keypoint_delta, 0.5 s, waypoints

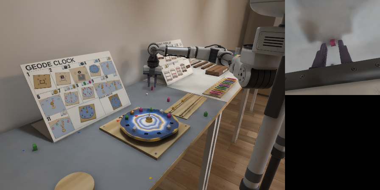R 66 392 1108, 0 100 1, 99 0 -14, 28. Base. Camera 426, 1 38 92, 100 -1 0

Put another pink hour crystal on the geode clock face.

R501513500501499500501499500 B500500500
